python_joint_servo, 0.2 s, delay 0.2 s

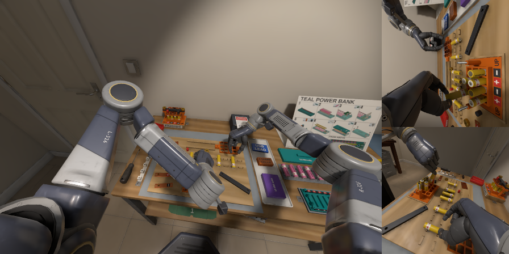R joints 27 79 -92 39 126 -94 -71, 521 -164 925, -42 0 -91, -1 100 0, 11, tips 15 28 124, 15 65 126, 6 44 74, -10 40 66, -22 39 60. L joints -1 99 -114 117 48 -96 73, 393 29 965, 33 56 -76, -81 58 7, 4, tips 15 -34 124, 16 -60 125, 7 -45 63, -10 -43 56, -22 -42 51. Torso joints 593. Base. Camera 116 9 1458, 72 9 -69, 13 -99 0
right.servo_j([0.470, 1.379, -1.599, 0.684, 2.191, -1.641, -1.242])
right.gripper.move(0.011)
right.move_thumb(0.015, 0.028, 0.124)
right.move_index(0.015, 0.065, 0.126)
right.move_middle(0.006, 0.044, 0.074)
right.move_ring(-0.010, 0.040, 0.066)
right.move_little(-0.022, 0.039, 0.060)
left.servo_j([-0.018, 1.731, -1.988, 2.042, 0.835, -1.676, 1.275])
left.gripper.move(0.004)
left.move_thumb(0.015, -0.034, 0.124)
left.move_index(0.016, -0.060, 0.125)
left.move_middle(0.007, -0.045, 0.063)
left.move_ring(-0.010, -0.043, 0.056)
left.move_little(-0.022, -0.042, 0.051)
torso.move(0.593)
base.move(0.000, 0.000, 0.000)

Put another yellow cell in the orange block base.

right.servo_j([0.452, 1.341, -1.598, 0.647, 2.169, -1.626, -1.274])
right.move_thumb(0.015, 0.029, 0.124)
right.move_ring(-0.010, 0.041, 0.065)
right.move_little(-0.021, 0.039, 0.059)
left.servo_j([-0.017, 1.663, -2.036, 2.051, 0.727, -1.667, 1.381])
left.gripper.move(0.000)
left.move_thumb(0.017, -0.051, 0.118)
left.move_index(0.019, -0.045, 0.119)
left.move_ring(-0.011, -0.042, 0.056)
